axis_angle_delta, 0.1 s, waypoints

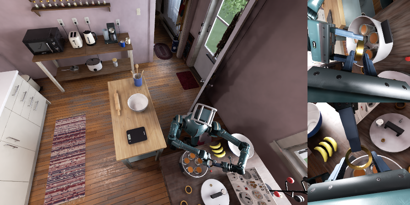R 443 117 230, 11 61 -79, 98 -18 0, 67. L 451 153 248, -14 -77 -62, 11 61 -78, 25. Base. Camera 744 -439 1565, -55 -6 -83, -18 98 4

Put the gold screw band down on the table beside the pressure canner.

right position: 0.0 0.0 0.0; rotation: 0.68 -0.39 -0.61 0.1; gripper: 5.7
left position: 0.1 0.1 0.1; gripper: 3.8
base: 0.0 0.0 0.0
